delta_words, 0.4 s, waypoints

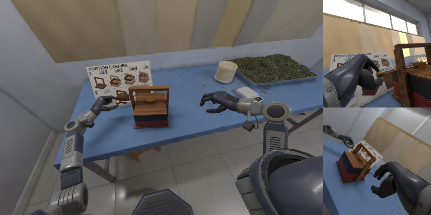R 211 397 373, -39 85 36, -62 -53 58, 26, tips 15 27 124, 23 67 125, 6 67 125, -10 40 66, -22 39 60. L -274 481 490, 68 45 57, 3 77 -64, 11, tips 15 -28 124, 15 -65 125, 6 -44 74, -10 -40 66, -22 -39 60. Base. Head -12 47. Camera 1382, 0 73 68, 100 0 0

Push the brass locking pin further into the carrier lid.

R right 0 tipaway 0 open 1t500499500i500500500m500500500r500500500l500500500 L left 1 close 7t499496500i500504500m499501500r500500500l500500500 B500500500
